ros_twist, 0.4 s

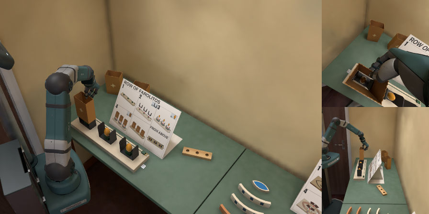R 335 479 231, -42 10 -90, 87 34 -37, 1, tips 15 36 124, 23 51 125, 6 52 125. Base. Camera 42 -846 1451, 35 61 -70, 88 -48 2

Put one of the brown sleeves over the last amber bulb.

twist: {linear: {x: -0.003, y: 0.000, z: -0.045}, angular: {x: 0.00, y: 0.00, z: 0.00}}
gripper: {position: 0.000}
thumb: {thumb_x: 0.000, thumb_y: 0.000, thumb_z: 0.000}
index: {index_x: 0.000, index_y: 0.000, index_z: 0.000}
middle: {middle_x: 0.000, middle_y: 0.000, middle_z: 0.000}
cmd_vel: {linear: {x: 0.000, y: 0.000}, angular: {z: 0.000}}
